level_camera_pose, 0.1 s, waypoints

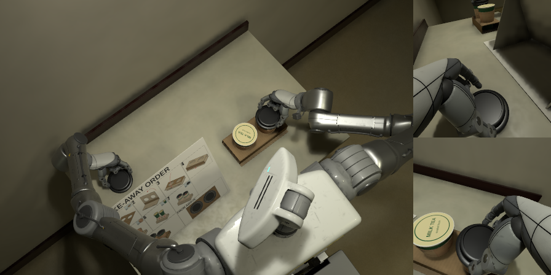R 187 1653 686, -34 90 -27, -61 0 80, 51, tips 11 7 134, 17 98 135, 7 48 68, -11 47 60. L -365 1752 483, 25 90 -37, -80 -2 -60, 52, tips 11 -4 134, 16 -98 136, 6 -47 80, -11 -43 71. Base. Camera 1785, -2 94 34, 100 2 0
R547913422466590473439500580051t500500500i500500500m500500500r500500500 L409938371525590463420498440052t500500500i500500500m500500500r500500500 B500500500

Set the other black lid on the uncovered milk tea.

R547908422465590473439500580068t498486500i499511500m500499506r500498506 L409940371525590463420498440033t501493500i500506500m500500498r500500499 B500501500
